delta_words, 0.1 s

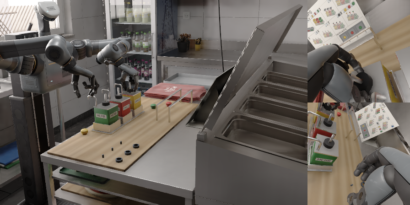R -296 404 1393, 1 100 0, 88 -1 48, 36, tips 17 21 124, 26 73 125, 6 73 125, -13 40 66. L -132 492 1778, -1 100 2, -98 -1 19, 20, tips 17 -20 124, 26 -71 125, 6 -43 74, -13 -40 66. Base. Camera 649, -1 31 95, 100 2 0

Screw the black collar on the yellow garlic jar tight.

R right 0 open 1t500501500i500500500m500500500r500500500 L right 1 near 1 cw 7 close 16t501489498i499510497m500500497r500500497 B500500500
